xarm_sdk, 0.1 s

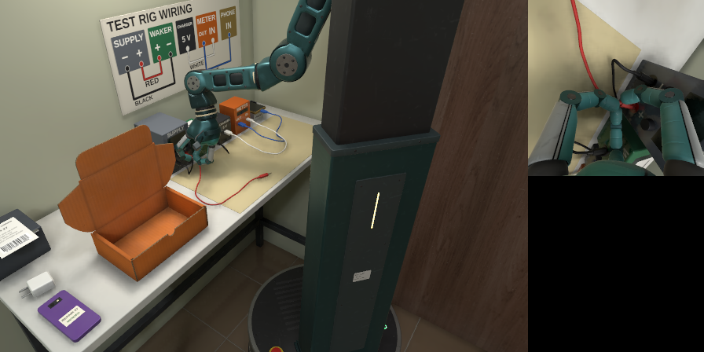R 254 364 30, 18 36 -91, 74 56 37, 8, tips 0 -4 130, 14 8 137, -14 8 137. Base. Camera -744 390 641, 80 -20 -57, -24 -97 -1
arm.set_servo_cartesian([253.9, 364.0, 29.8, 158.2, -9.8, 131.1])
arm.set_gripper_position(47)
arm.move_thumb(0.0, -4.2, 129.8)
arm.move_index(14.1, 8.2, 137.4)
arm.move_middle(-14.4, 8.3, 137.2)
base.move(0.0, 0.0, 0.0)

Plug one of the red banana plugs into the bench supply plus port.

arm.set_servo_cartesian([252.2, 362.1, 31.0, 157.3, -14.0, 131.2])
arm.set_gripper_position(139)
arm.move_thumb(0.0, -22.2, 135.8)
arm.move_index(16.1, 9.2, 137.4)
arm.move_middle(-16.4, 9.3, 137.2)
base.move(0.1, 0.0, 0.0)
